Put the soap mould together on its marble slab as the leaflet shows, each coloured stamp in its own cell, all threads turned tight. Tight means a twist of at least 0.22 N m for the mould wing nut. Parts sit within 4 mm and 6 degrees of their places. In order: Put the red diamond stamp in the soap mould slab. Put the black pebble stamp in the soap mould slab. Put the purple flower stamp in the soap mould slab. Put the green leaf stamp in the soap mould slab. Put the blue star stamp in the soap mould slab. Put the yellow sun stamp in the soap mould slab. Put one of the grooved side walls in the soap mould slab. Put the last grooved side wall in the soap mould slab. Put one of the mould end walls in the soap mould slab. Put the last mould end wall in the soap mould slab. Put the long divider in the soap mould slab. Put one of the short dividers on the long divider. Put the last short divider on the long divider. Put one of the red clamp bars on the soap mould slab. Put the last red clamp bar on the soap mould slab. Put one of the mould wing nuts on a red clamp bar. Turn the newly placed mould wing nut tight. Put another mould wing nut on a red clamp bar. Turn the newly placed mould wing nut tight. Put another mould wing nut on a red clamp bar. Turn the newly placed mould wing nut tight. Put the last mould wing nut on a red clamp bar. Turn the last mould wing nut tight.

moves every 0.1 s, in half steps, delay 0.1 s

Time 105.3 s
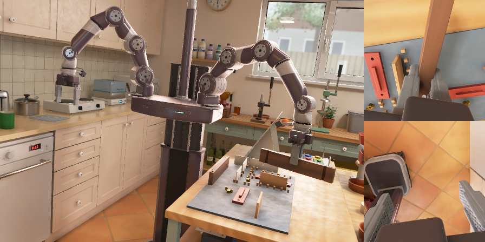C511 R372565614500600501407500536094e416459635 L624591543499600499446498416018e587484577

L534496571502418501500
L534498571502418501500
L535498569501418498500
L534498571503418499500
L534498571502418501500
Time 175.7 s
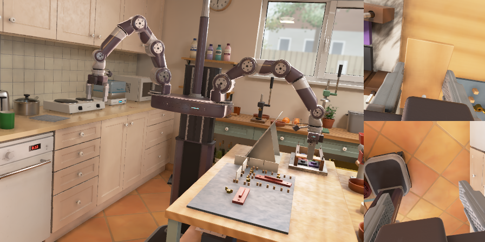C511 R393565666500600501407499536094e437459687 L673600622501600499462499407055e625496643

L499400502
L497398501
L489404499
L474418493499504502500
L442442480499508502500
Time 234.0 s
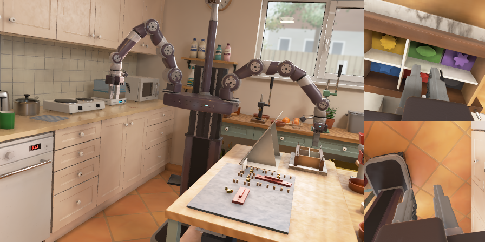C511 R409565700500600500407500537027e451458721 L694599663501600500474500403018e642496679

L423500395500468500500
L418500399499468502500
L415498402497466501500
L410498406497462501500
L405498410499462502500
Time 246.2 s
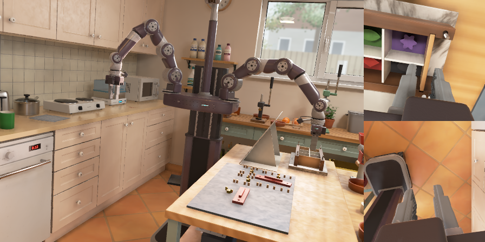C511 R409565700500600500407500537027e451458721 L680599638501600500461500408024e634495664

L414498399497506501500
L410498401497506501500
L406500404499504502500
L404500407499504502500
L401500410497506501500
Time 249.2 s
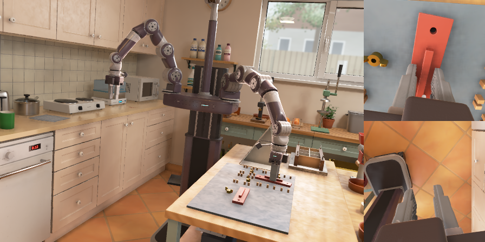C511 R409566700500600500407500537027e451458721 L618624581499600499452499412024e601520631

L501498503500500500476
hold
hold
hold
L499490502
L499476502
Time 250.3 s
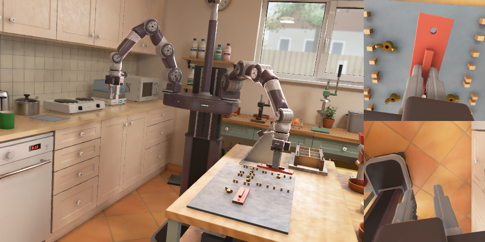C511 R409566700500600500407500537027e451458721 L618605581499600499452499412009e601504634

L541438529
L568462546502498501500
L591482563
L601494575500496500500
L601496582
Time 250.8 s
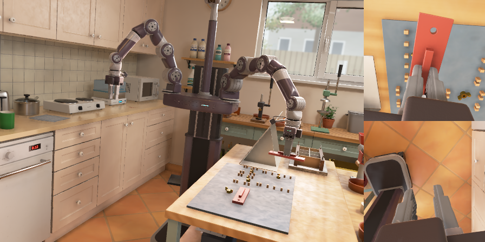C511 R409565700500600500407500537027e451458721 L638596594498600499453498412009e611495643

L597496589501496498500
L594498592
L590496594501496498500
L586498597501496498500
L585498600501496498500
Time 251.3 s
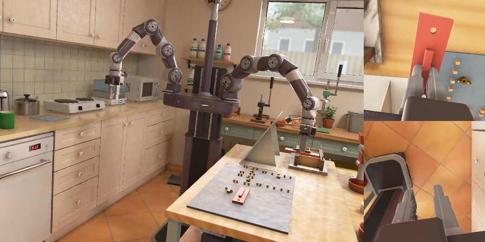C511 R409565700500600500407500537027e451458721 L661596616499600499456498410009e623493653

L580498605501496498500
L575498609
L572498611501496498500
L567496611
L564496614503496499500
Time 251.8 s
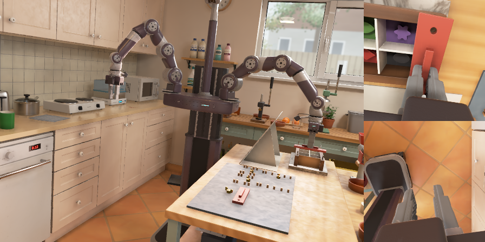C511 R409565700500600500407500537027e451458721 L684596648500600498459498409009e637492673

L560498616
L556498619501498498500
L553498620501496498500
L548498621
L541498618500496500500
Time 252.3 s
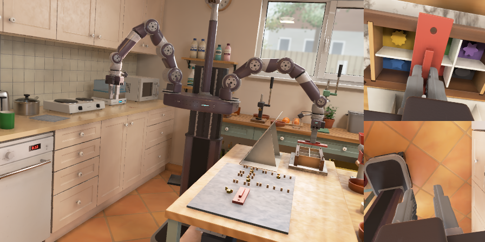C511 R409565700500600500407500537027e451458721 L698596677500600499462499408009e644494687

L534502609
L528504588501498498500
L515506556
L505506528
hold
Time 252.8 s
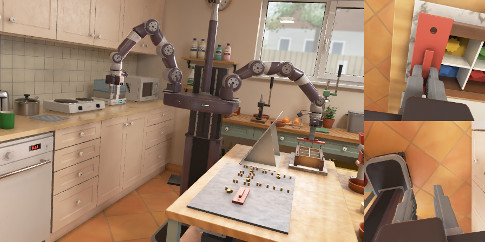C511 R409565701500600500407500537027e451458721 L705598701500600498463498407009e649499702

L499498502
hold
hold
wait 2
L496496498
hold
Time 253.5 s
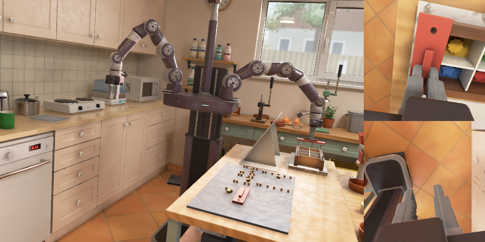C511 R409565700500600500407500537027e451458721 L705598701500600499463499407009e649499702

hold
hold
L497498501
L495500502503498499500
L495502502
L498504499
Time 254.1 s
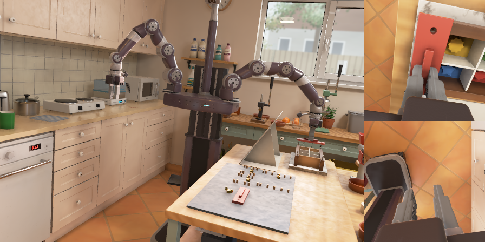C511 R409565700500600500407500537027e451458721 L705599701500600500464500407009e649499702

L500506500
L497506501
L497506501
L497506501
L497506501
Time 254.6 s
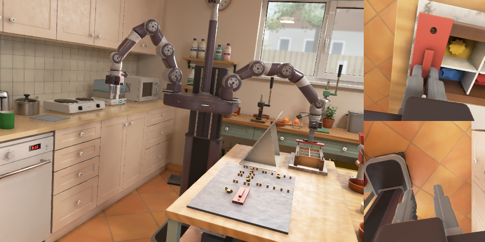C511 R409565700500600500407500537027e451458721 L705602701500600500464500407009e650501702

L498506499
L498508499
L497508501
L497508501
L498506499
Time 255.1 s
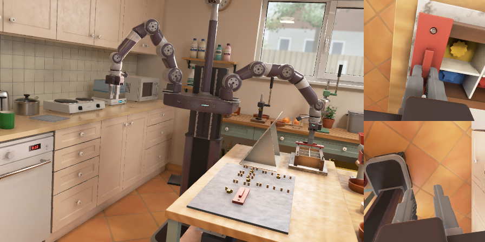C511 R409565700500600500407500537027e451458721 L705605701500600500464500407009e650503702

L500506500
L500506500
L497504501
hold
L497498501
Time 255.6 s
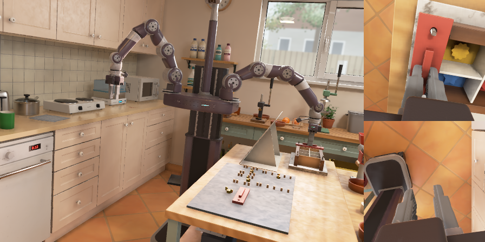C511 R409565700500600500407500537027e451458721 L705606701500600500464500407009e651504702

hold
hold
L498500499500500500510
hold
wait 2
L499492502
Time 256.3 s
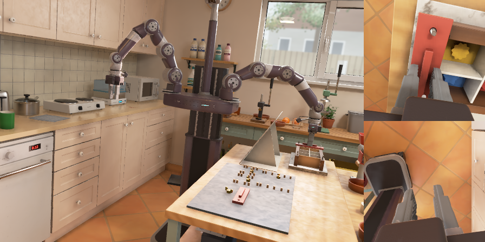C511 R409565700500600500407500537027e451458721 L705607701500600500464500407019e651505702

L499482502
L502474496
L508466489
L513468484500500500505
L516480483
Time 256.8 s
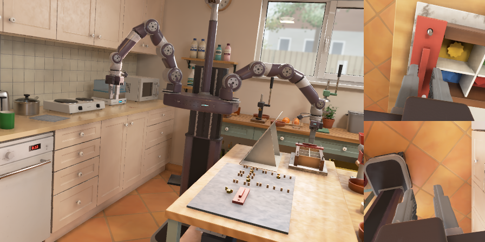C511 R409565700500600500407500537027e451458721 L707600699500600500464500407024e650501701

L511492488
hold
hold
hold
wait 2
B504500500
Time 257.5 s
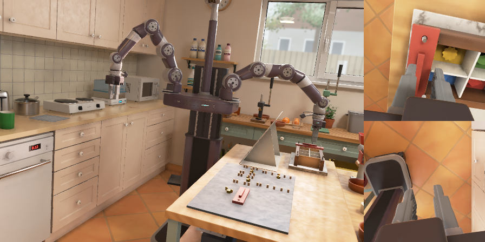C511 R409565700500600500407500537027e451458721 L708599697500600500464500407024e651502700

B516500500
B531500500
B544500500
B551500501
L495496493 B553500501
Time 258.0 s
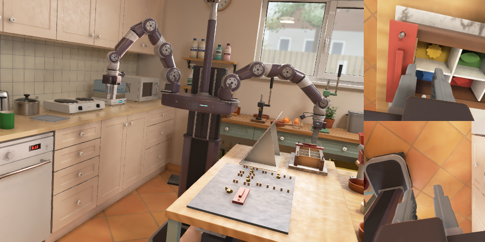C511 R403565687500600500407500537027e444458703 L703599684500600500464500407024e644502683

B549500500
B539500500
B524500500
hold
hold
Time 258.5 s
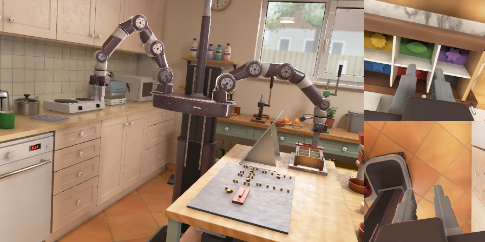C511 R395566666500600500407500537027e438458688 L695599663500600500464500407024e638502667

hold
hold
hold
hold
hold
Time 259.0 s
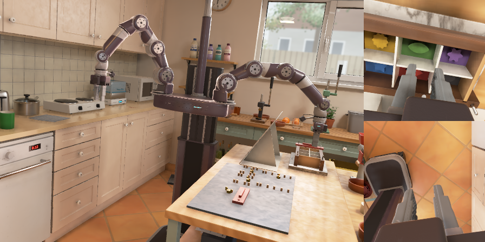C511 R396565667500600500407500537027e438458688 L695599665500600500464500407024e638502667

hold
hold
hold
L483498486500494500500
L465498468500488500500
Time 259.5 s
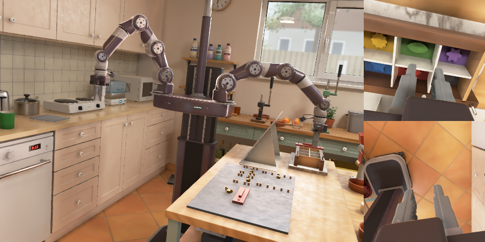C511 R396565668500600500407500537027e438458688 L695599665500600500465500406024e637501667

L444496445500480500500
L424496422500472500500
L410496410500468500500
L405496406499468502500
L405498406499466502500
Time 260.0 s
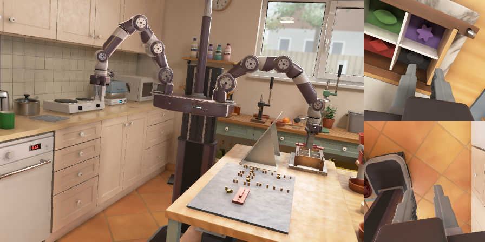C511 R396565667500600500407500537027e438458688 L677599645501600500488500401024e628490654

L406498404499466502500
L406498404499466502500
L406498404499466502500
L406498404497466501500
L406500404496466503500
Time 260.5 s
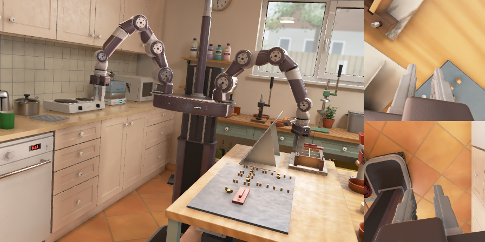C511 R396565667500600500407500537027e438458688 L651599618501600501520501402024e615484638

L406498404498466504500
L408498405499466502500
L408498405499466502500
L409498403499466502500
L409498403497466501500
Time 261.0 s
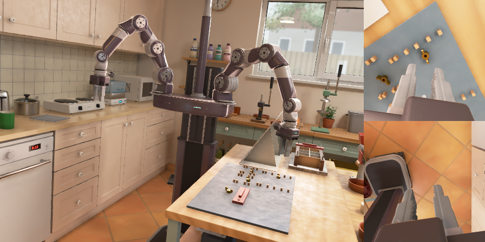C511 R396565667500600500407500537027e438458688 L626599592500600501551501414024e600484622

L409500403497466501500
L409500403497466501500
L409498403497466501500
L410498401497466501500
L410498401497466501500
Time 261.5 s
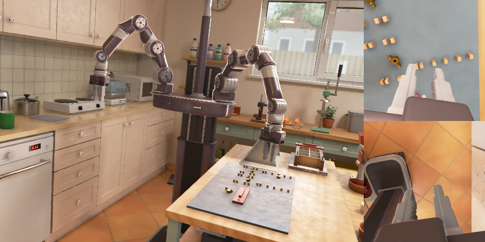C511 R396566667500600500407500537027e438458688 L601599565500600501575500434024e584491608

L410498401497466501500
L411500404497466501500
L422512417496470503500
L439528433496478503500
L464548458497486501500
